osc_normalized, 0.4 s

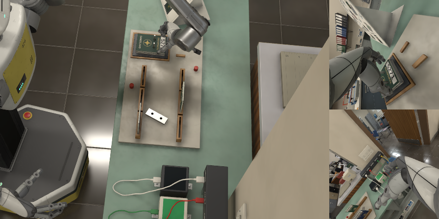R 388 -430 373, 53 76 -37, 73 -64 -26, 104, tips 9 -10 133, 25 112 135, 7 113 135, -11 113 131. L 558 385 62, -52 -8 -85, 16 -99 0, 91, tips 10 2 133, 26 -105 136, 7 -106 135, -11 -47 60. Base. Camera 719 -833 1799, -4 46 -89, 97 22 7

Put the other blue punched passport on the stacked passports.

[0.000, 0.003, 0.001, 0.000, 0.000, 0.000, -1.00, 0.000, 0.000, 0.000, 0.000, 0.000, 0.000, 0.000, 0.000, 0.000, 0.000, 0.000, 0.000, -0.016, -0.247, 0.201, 0.040, -0.242, 0.000, -0.85, -0.004, 0.003, 0.000, 0.001, 0.000, 0.000, 0.000, 0.006, 0.000, 0.000, 0.019, 0.054, 0.000, 0.000, 0.000]
